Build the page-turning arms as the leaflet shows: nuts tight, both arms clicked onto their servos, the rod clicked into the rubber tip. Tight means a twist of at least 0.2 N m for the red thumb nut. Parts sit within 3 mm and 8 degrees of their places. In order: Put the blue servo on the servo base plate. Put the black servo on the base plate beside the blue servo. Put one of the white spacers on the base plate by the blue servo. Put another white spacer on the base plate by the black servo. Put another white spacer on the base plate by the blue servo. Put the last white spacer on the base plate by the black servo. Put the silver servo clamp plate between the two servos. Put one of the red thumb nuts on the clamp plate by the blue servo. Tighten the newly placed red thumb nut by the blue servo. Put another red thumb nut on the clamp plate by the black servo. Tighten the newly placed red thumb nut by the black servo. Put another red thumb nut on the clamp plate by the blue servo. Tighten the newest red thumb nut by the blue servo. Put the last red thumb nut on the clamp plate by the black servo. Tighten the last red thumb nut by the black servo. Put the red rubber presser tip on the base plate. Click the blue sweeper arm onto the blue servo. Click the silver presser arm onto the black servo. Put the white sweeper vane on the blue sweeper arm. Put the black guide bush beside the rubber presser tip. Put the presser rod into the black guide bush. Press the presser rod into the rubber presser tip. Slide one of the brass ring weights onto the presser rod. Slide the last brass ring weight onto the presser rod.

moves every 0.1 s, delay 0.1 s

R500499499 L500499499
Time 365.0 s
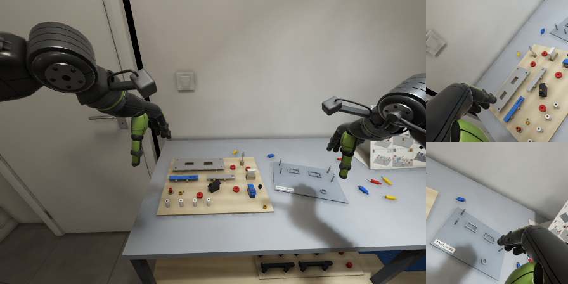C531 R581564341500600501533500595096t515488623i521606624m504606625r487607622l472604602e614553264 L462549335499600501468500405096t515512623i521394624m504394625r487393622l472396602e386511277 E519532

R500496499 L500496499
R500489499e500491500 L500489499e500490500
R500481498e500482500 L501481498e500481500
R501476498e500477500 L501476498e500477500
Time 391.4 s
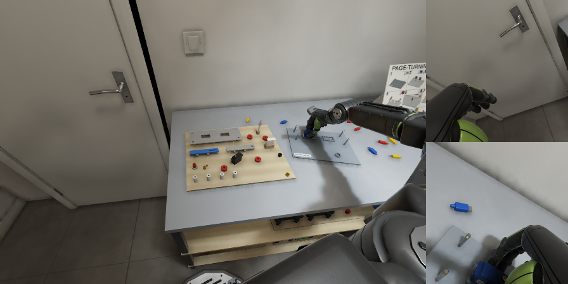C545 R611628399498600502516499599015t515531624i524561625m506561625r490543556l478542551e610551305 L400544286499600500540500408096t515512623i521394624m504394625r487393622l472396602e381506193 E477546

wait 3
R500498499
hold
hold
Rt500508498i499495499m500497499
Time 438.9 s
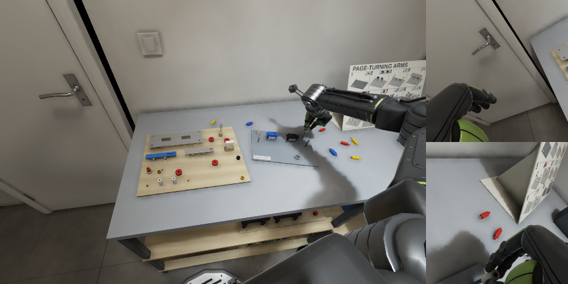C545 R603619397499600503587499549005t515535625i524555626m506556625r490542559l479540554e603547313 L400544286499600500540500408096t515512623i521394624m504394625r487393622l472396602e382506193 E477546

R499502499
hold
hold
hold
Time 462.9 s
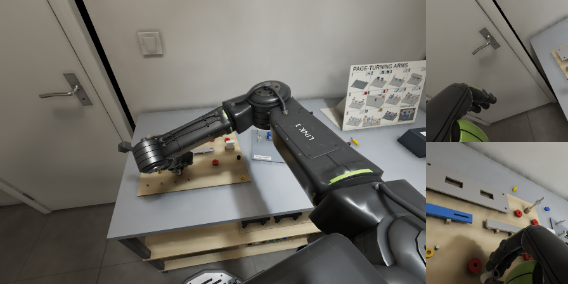C545 R470619341499600500536500593005t515536624i524557625m507557626r490541560l478541554e532550336 L400544286499600500539500408096t515512623i521394624m504394625r487393622l472396602e382506193 E477546

R549497515500512499500e540496503
R549496515500512499500e540496501
R550497515500512500500e542497498
R551497516500512500500e543497495
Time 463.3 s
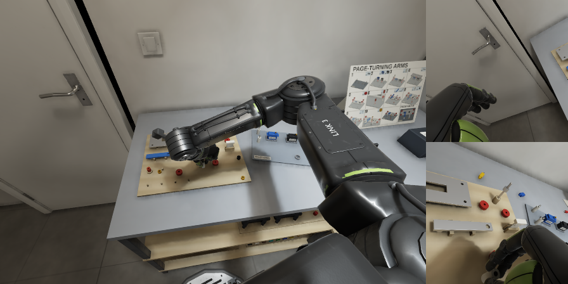C545 R491618348499600500552500585005t515537624i524557625m506557625r490542559l479541554e550548337 L400544286499600500539500408096t515512623i521394624m504394625r487393622l472396602e382506193 E477546

R552497516500512499500e543498493
R553497516500512499500e541496490
R552497516500512500500
R551497515500512500500
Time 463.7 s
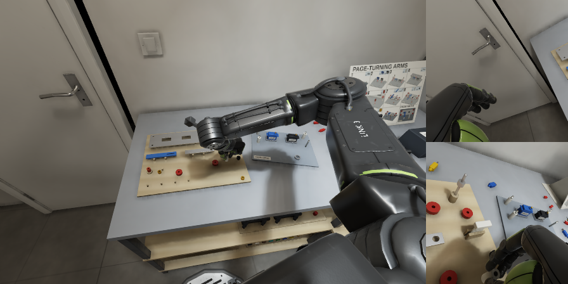C545 R514617355499600500567500574005t515537624i524557625m506557625r490542559l479541554e569546334 L400545286499600500539500408096t515512623i521394624m504394625r487393622l472396602e382506193 E477546

R550496515500512500500
R550496516500512500500
R551497516500512500500e531497482
R551497516500512499500e529498482
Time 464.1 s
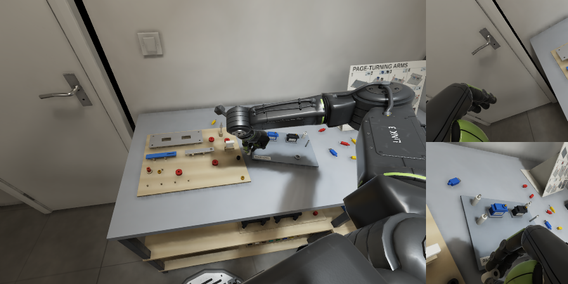C545 R538616363499600500581501559005t515537624i524557625m506557625r490542559l479541554e589546325 L400544286499600500539500408096t515512623i521394624m504394625r487393622l472396602e382506193 E477546

R551497515500511499500e525499482
R551497515500512499500e522499483
R550496515501512500500e519500484
R549496515501512500500
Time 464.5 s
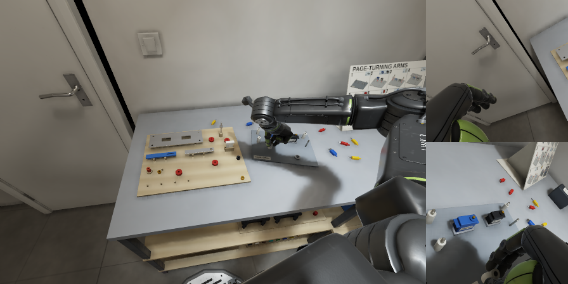C545 R560615371499600500590501543005t515537624i524557625m506557625r490542559l479541554e599545317 L400544286499600500539500408096t515512623i521394624m504394625r487393622l472396602e382506193 E477546

R548496515500512500500
R548497514500512499500
R548497514501512499500
R548496515501511500500t500506498i499496499m500498500
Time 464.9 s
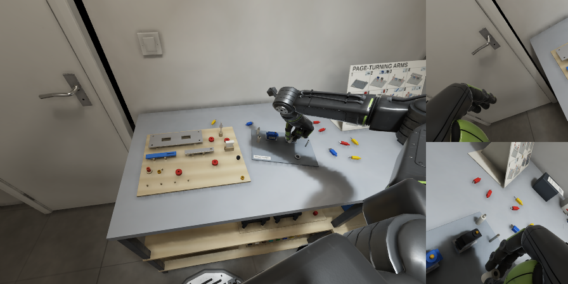C545 R582614378499600500597501526005t515537624i524557625m506557625r490542559l479541554e604546313 L400544286499600500540500408096t515512623i521394624m504394625r487393622l472396602e382506193 E477546

R545499514500510500500
R539504511500509499500e497500502
R526508508501507499500e497500503
R510509503e497502503
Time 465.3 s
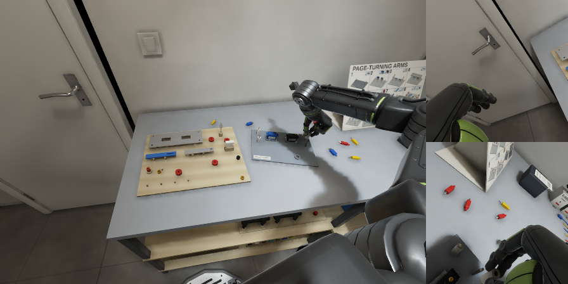C545 R599615383499600499599501513005t515537624i524557626m506557626r490542559l479541554e604547312 L400544286499600500540500408096t515512623i521394624m504394625r487393622l472396602e382506193 E477546

R501507499e499502501
hold
hold
hold
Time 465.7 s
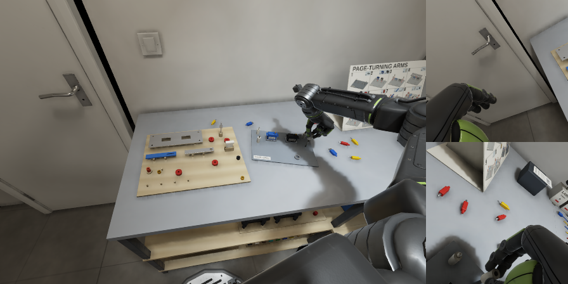C545 R601618384499600500599501510005t515537624i524557626m506557626r490542559l479541554e603547313 L400544286499600500540500408096t515512623i521394624m504394625r487393622l472396602e382506193 E477546

R500499499
hold
R499499499500500499500
R498499498499500497500
R498499498499500495500
R498499498500500495500
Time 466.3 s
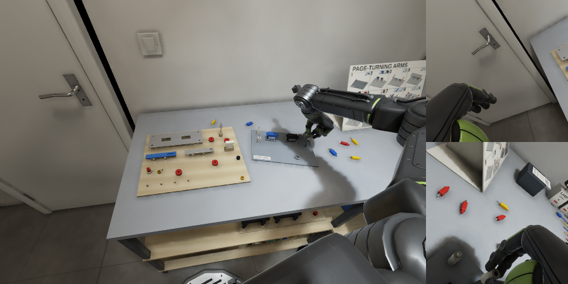C545 R601618384501600500599499510005t515537624i524557626m506557626r490542559l479541554e603548313 L400544286499600500540500408096t515512623i521394624m504394625r487393622l472396602e382506193 E477546

R499499498500500496500
R499499499
hold
hold
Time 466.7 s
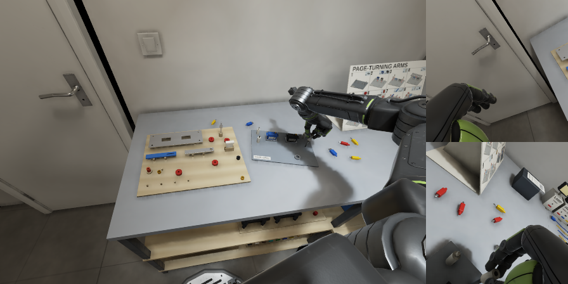C545 R601618384507600499599493510005t515537624i524557626m506557626r490542559l479541554e602548315 L400544286499600500540500408096t515512623i521394624m504394625r487393622l472396602e382506193 E477546

hold
hold
R499499498
hold
R499498498
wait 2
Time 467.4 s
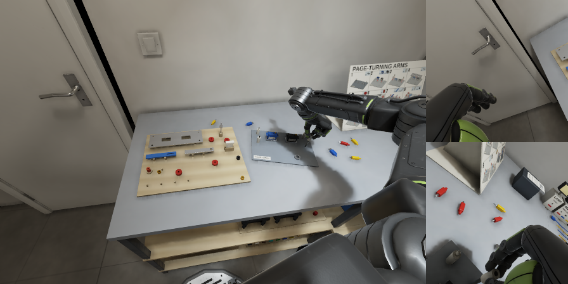C545 R601618383507600499599493510005t515537624i524557626m506557626r490542559l479541554e602548315 L400544286499600500540500408096t515512623i521394624m504394625r487393622l472396602e382506193 E477546

Rt502506499m500497498
hold
R500499500
R501499500
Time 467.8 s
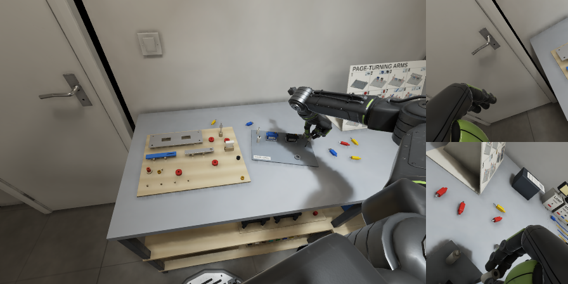C545 R601618383507600499599493510005t515536625i524557625m506556625r490542559l479541554e602548315 L400544286499600500540500408096t515512623i521394624m504394625r487393622l472396602e382506193 E477546

hold
hold
hold
R501498499501500502500
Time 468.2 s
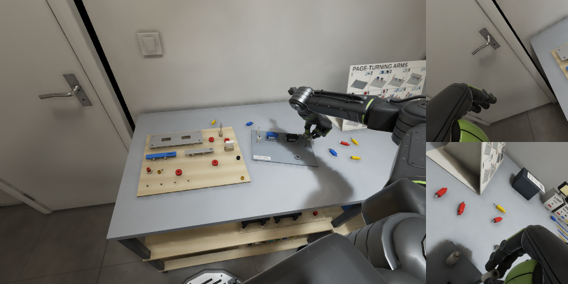C545 R601618384507600499599493510005t516536625i524557626m506556625r490542559l479541554e602548315 L400544286499600500540500408096t515512623i521394624m504394625r487393622l472396602e382506193 E477546

R501498498502500504500
R501498498503500505500
R501498498503500505500
R500499498502500503500
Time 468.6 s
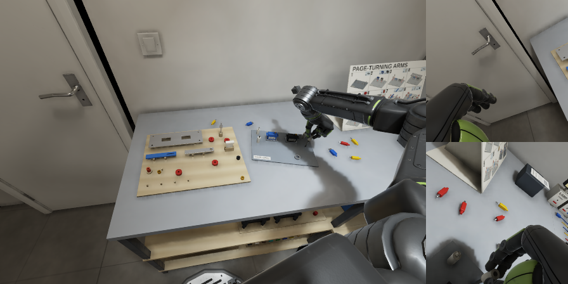C545 R601618383501600502600499510005t516536625i524557626m506556625r490542559l479541554e604548313 L400544286499600500540500408096t515512623i521394624m504394625r487393622l472396602e382506193 E477546

R500499498501500501500
hold
Rt500506498m500499500
hold
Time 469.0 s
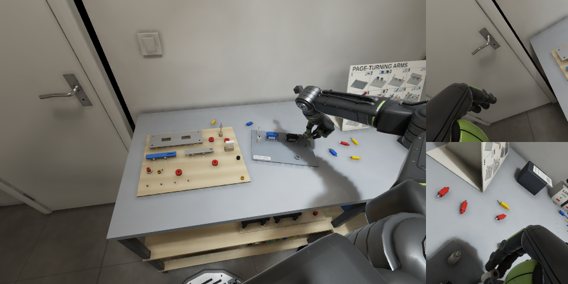C545 R601618383499600504600501510005t516536625i524557626m506557625r490542559l479541554e605548311 L400544286499600500540500408096t515512623i521394624m504394625r487393622l472396602e382506193 E477546

R500499500
R500499500501500501500
R499500499
R499500499
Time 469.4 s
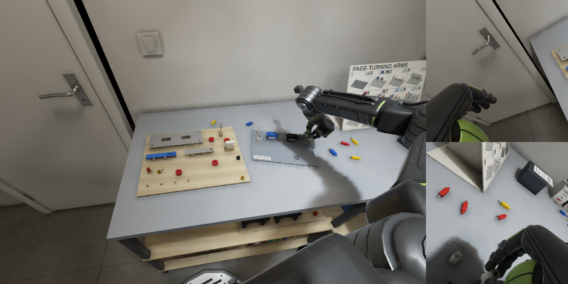C545 R601618383498600504599501510005t515537625i524557626m506557625r490542559l479541554e605548311 L400544286499600500540500408096t515512623i521394624m504394625r487393622l472396602e382506193 E477546

R500500499
R500500499
R500502499
R499502499
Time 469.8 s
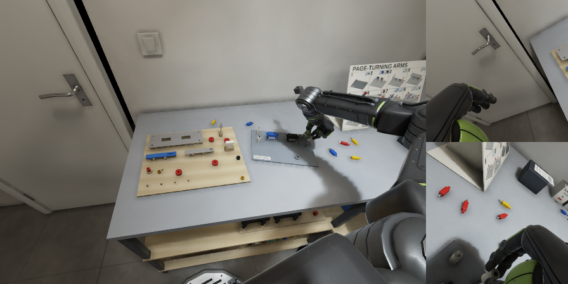C545 R601619383498600505599501510005t515537625i524557626m506557625r490542559l479541554e605548311 L400544286499600500540500408096t515512623i521394624m504394625r487393622l472396602e382506193 E477546

R499501499
hold
hold
hold
R500506499500500499500t501510497i498494498m500496498
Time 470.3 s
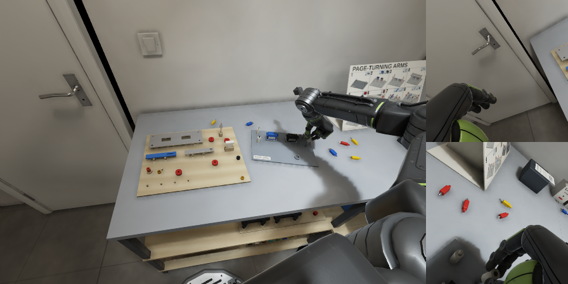C545 R601620383498600505599501510005t515537625i524557626m506557625r490542559l479541554e605548311 L400544286499600500540500408096t515512623i521394624m504394625r487393622l472396602e382506193 E477546

R499515499t502514495i498492497m500494497r499500498l500500499
R499519499500500498500t502514495m500494497r499501498l500501498
R500519499500500498500r499501498
R500512499r500501498
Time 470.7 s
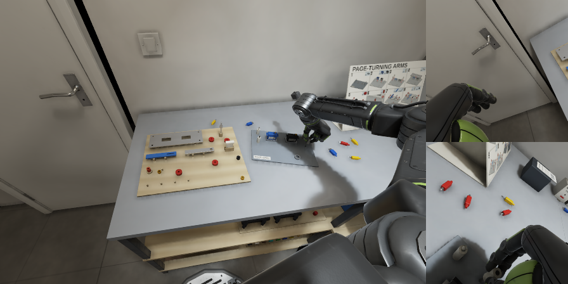C545 R601626384500600504600500510004t515538624i524556625m506557625r490542558l479541553e603550313 L400544286499600500540500408096t515512623i521394624m504394625r487393622l472396602e382506193 E477546

R499505499l500500499
hold
Rt501510497i499494498m500495498
Rt500503499i500498499m500498499
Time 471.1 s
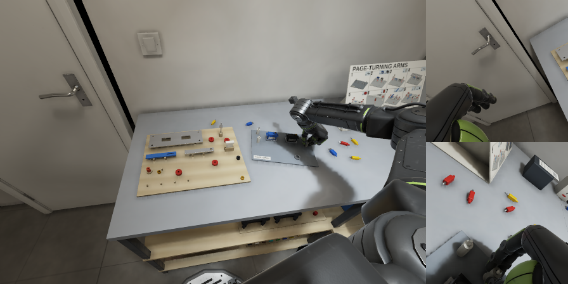C545 R601629384501600504600499510004t515538624i524557625m506557625r490543556l478542551e602551314 L400544286499600500540500408096t515512623i521394624m504394625r487393622l472396602e382506193 E477546

Rt500499500i500501500m500501500l500500501
Rt500497500i500503500m500503500
Rt500495500i500505500m500505500
Rt500490500i500510500m500510500r500498503l501499503
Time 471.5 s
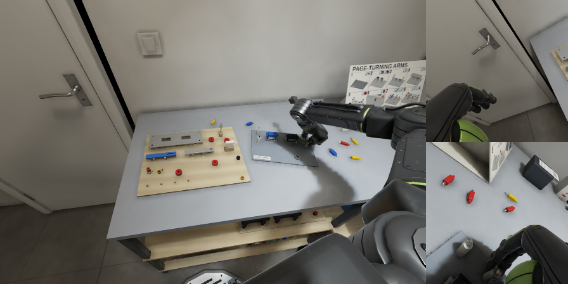C545 R601629384501600504600499510007t515536624i524558626m506558625r490543556l478542552e602551314 L400544286499600500540500408096t515512623i521394624m504394625r487393622l472396602e382506193 E477546

Rt500492500m500508500r500498507l500499503
Rt500495500i500505500m500505500r500500505l501498505
Rm500501500r500500502
Ri500499500r500500502l501499504
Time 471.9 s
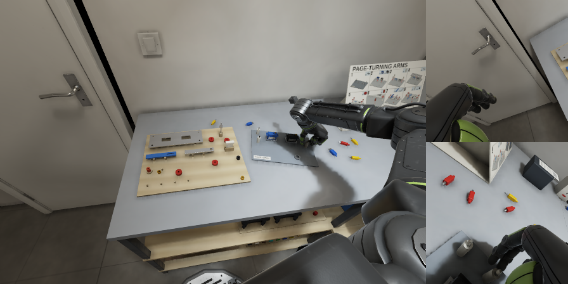C545 R601629384501600504600499510025t515527624i524568626m506567625r490541562l478540555e602551314 L400544286499600500540500408096t515512623i521394624m504394625r487393622l472396602e382506193 E477546

Rl500500502
Rr500500502l500500502
Rr500500502
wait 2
R500481499r500499501
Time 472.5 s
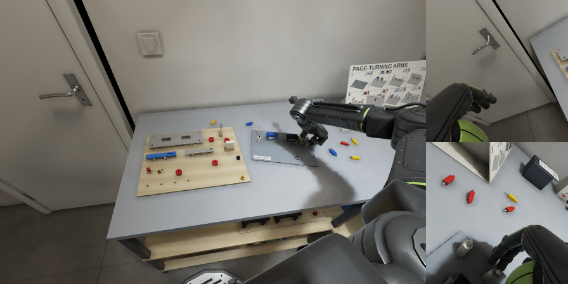C545 R601629384501600504600499510025t515527624i524567626m506567625r490541565l478539559e602551314 L400544286499600500540500408096t515512623i521394624m504394625r487393622l472396602e382506193 E477546

R500467499
R500474499
hold
hold
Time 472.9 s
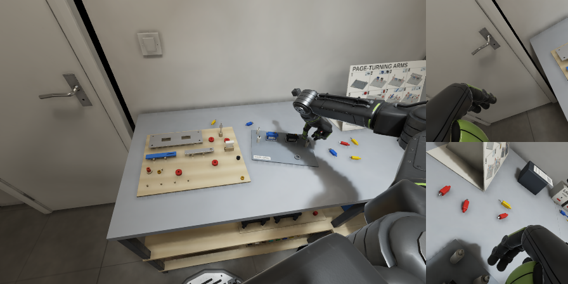C545 R601620383501600505600499510025t515527624i524567626m506567625r490540566l478539559e604549312 L400544286499600500540500408096t515512623i521394624m504394625r487393622l472396602e382506193 E477546

hold
hold
hold
Rt500496501i500506502m500502501r500500501
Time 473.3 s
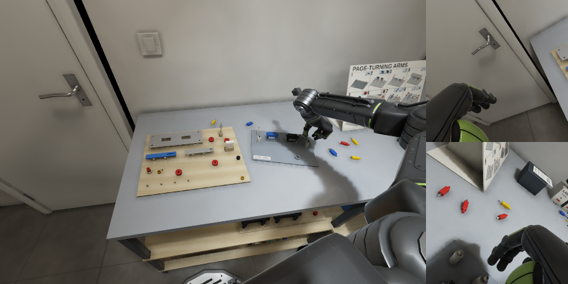C545 R601620383501600504600499510025t515527624i524567626m506567625r490540566l478539559e604549312 L400544286499600500540500408096t515512623i521394624m504394625r487393622l472396602e382506193 E477546

Rt500484502i499519502m500512502r500499514l501498505
Rt500472501i498527501m499523502r498511539l501500525
Rt500470499i497531497m498528501r497539553l497523546
Rt500476496i498521496m498526498r496564540l492558539
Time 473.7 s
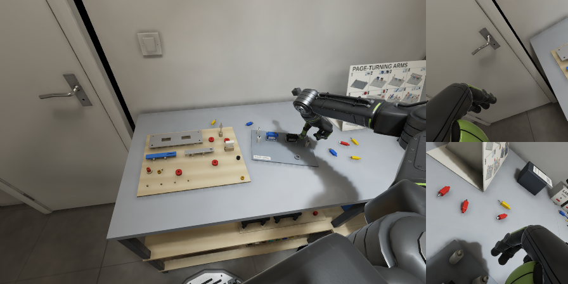C545 R601620383501600504600499510065t515506627i523589628m506584628r489542593l480536576e604549312 L400544286499600500540500408096t515512623i521394624m504394625r487393622l472396602e382506193 E477546

Ri499512497m499518498r499550518l492563517
Rt500494498r501525502l497539499
Rr501512498l500514495
Rl500506497
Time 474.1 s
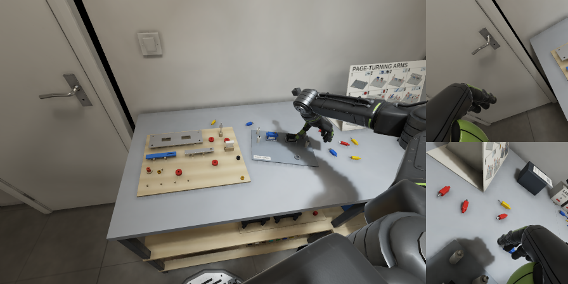C545 R601620383501600504599499510096t515489623i521606624m504606626r488599623l472600605e604549312 L400544286499600500540500408096t515512623i521394624m504394625r487393622l472396602e382506193 E477546

R494497500500498500500t500501501i500498501m500498500r500504499l500503498e499496502
R478495503500491500500e497496504
R462492505500484500500t500503501i500497501m500497500r500498500l500499500e496497506
R456491505500481500500l500499501e492498507
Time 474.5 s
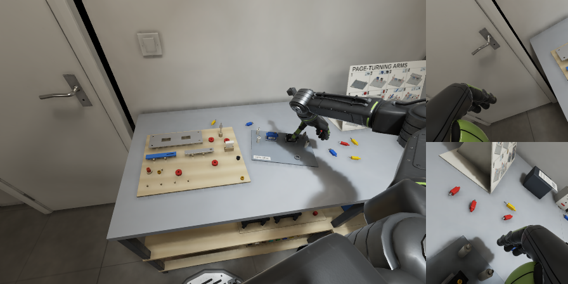C545 R595619385500600504598499519096t515489623i521605625m504605626r488605622l472603603e603548313 L400545286499600500540500408096t515512623i521394624m504394625r487393622l472396602e381506193 E477546

R454490506500481500500i500498501m500501500r500497500e491494508
R451490507500482500500t500509502i499494501m500498500l500499501
R448490507500482500500t500502501i500498501m500501500r500498500l500498501
R450491506500482500500t500510502i500497501m500498500
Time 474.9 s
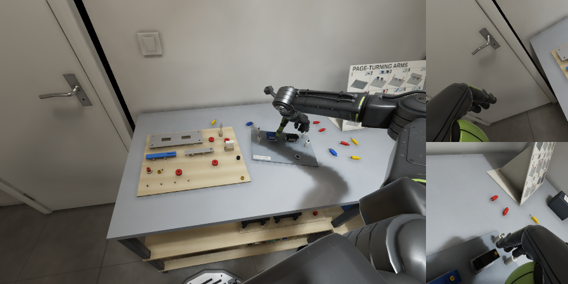C545 R574615388500600504589498546091t515494625i521598627m504603626r488602622l472601604e600546317 L400544286499600500540500408096t515512623i521394624m504394625r487393622l472396602e382506193 E477546

R454491506500482500500t500518502i500495501m500495500
R457491506500481500500t501527502i499489502m500492500
R464492505500484500500t500492498i500506498m500500499l500502499
R480495502500491501500i500508497m500502499l500501500
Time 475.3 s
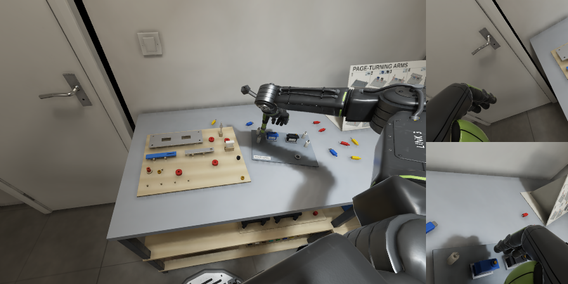C545 R554612391499600504573498569064t516515627i520591628m504597626r488601622l472600604e593545322 L400544286499600500540500408096t515512623i521394624m504394625r487393622l472396602e382506193 E477546

hold
Ri500502499l500499501
R501499499501500500500
R500499499
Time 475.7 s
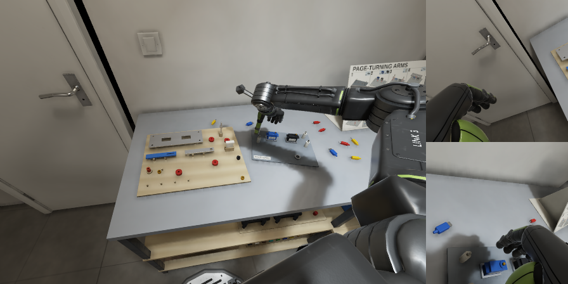C545 R551611391498600504569498572091t515494624i521600625m504601625r488601622l472600605e592545323 L400544286499600500540500408096t515512623i521394624m504394625r487393622l472396602e382506193 E477546

Rt500499500
B500501503
B502505514
B505511531
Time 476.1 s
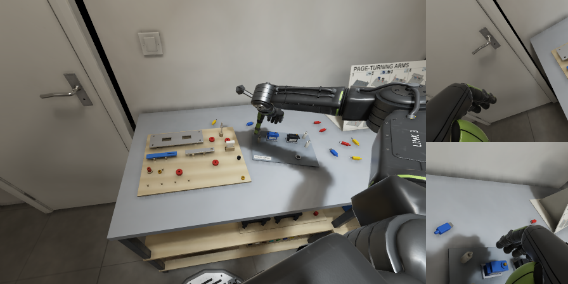C545 R551611391498600504569498572092t515493624i521600625m504601625r488601622l472600604e592545322 L400544286499600500540500408096t515512623i521394624m504394625r487393622l472396602e382506193 E477546

B507517547
B507520554
B507520552
B506515540
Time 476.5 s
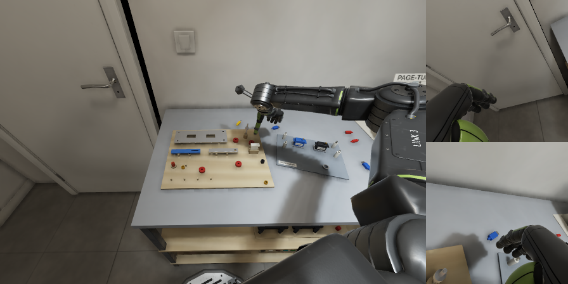C545 R551611391498600504569498572092t515493624i521600625m504601625r488601622l472600604e595545321 L399545286499600500540500408096t515512623i521394624m504394625r487393622l472396602e382506194 E477546

B503508522
hold
hold
hold
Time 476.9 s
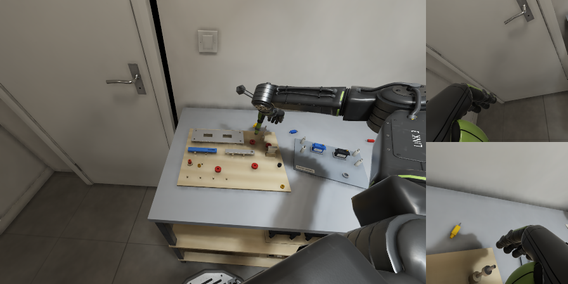C545 R552611391499600504569498572092t515493624i521600625m504601625r488601622l472600604e592545323 L400544286499600500539500408096t515512623i521394624m504394625r487393622l472396602e383506193 E477546

hold
hold
hold
hold
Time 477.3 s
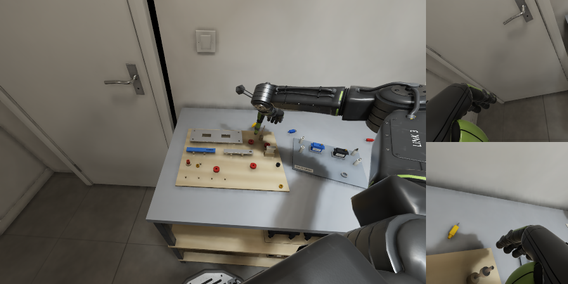C545 R551611391498600504569498572092t515493624i521600625m504601625r488601622l472600604e592545323 L400544286499600500540500408096t515512623i521394624m504394625r487393622l472396602e382506193 E477546

hold
hold
R499498499
R493493500500497500500
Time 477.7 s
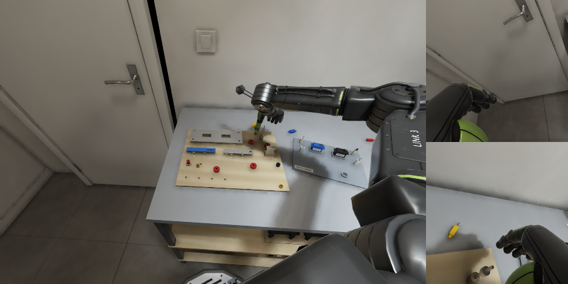C545 R551611391498600504569498572092t515493624i521600625m504601625r488601622l472600604e592545323 L400544286499600500540500408096t515512623i521394624m504394625r487393622l472396602e382506193 E477546

R486489501500494500500
R475491502500489500500
R465496503499485500500
R459498504499483499500
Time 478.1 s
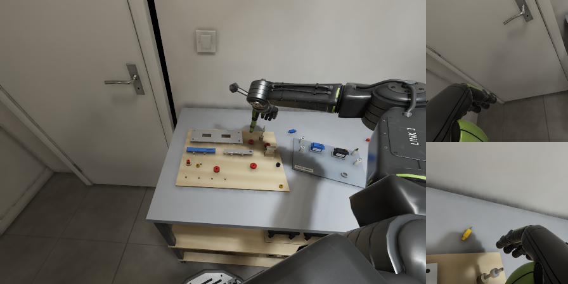C545 R543608392498600504560498580092t515493624i521600625m504601625r488601622l472600604e590544324 L400544286499600500540500408096t515512623i521394624m504394625r487393622l472396602e382506193 E477546

R456499504499483499500e478497512
R452499505499483500500e474498513
R451499505500483500500e471498513
R454499504500482500500
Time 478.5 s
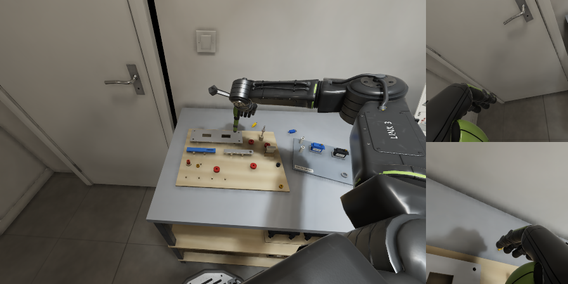C545 R523608394498600501537499593092t515493624i521600625m504601625r488601622l472600604e580543330 L400544286499600500540500408096t515512623i521394624m504394625r487393622l472396602e382506193 E477546

R458499504499482500500
R463502503499483500500
R469508503500485499500
R479518502500491500500
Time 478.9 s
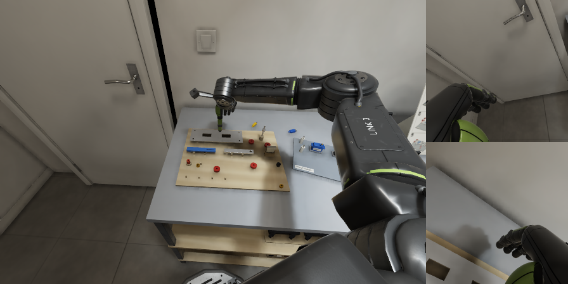C545 R505609396500600500511500599092t515493624i521600625m504601625r488601622l472600604e569544334 L400544286499600500540500408096t515512623i521394624m504394625r487393622l472396602e382506192 E477546

R489528500
R497533499e491514502
R500530499
R502517500501500500500
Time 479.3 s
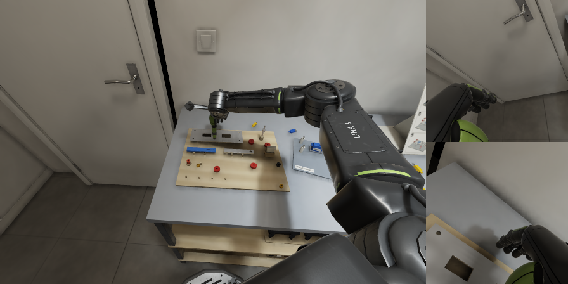C545 R500622397500600499506501600092t515493624i521600625m504601625r488601622l472600604e563549335 L400544286499600500540500408096t515512623i521394624m504394625r487393622l472396602e382506192 E477546

R501505499
hold
hold
hold
hold
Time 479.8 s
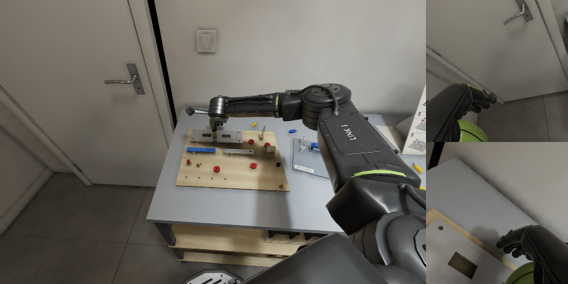C545 R501625397500600500506500600092t515493624i521600625m504601625r488601622l472600604e562551335 L400544286499600500540500408096t515512623i521394624m504394625r487393622l472396602e382506192 E477546

hold
R501499500
hold
R501499499
R501499499
hold
R501504499
R500512498
R500515498501499500500
